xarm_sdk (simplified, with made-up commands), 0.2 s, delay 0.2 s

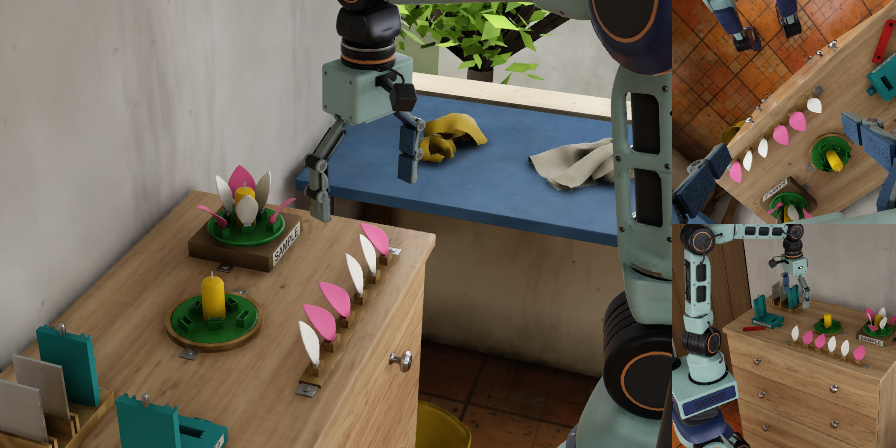R 433 23 249, 0 0 -100, 0 100 0, 138. Base. Camera -360 816 853, 63 -59 -50, -68 -73 0
arm.set_servo_cartesian([432.5, 23.5, 249.5, 180.0, -0.1, -180.0])
arm.set_gripper_position(850)
base.move(0.0, 0.0, 0.0)

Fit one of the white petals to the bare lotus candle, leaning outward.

arm.set_servo_cartesian([431.5, 23.9, 249.9, 180.0, 0.0, -180.0])
base.move(27.5, -10.5, 0.0)
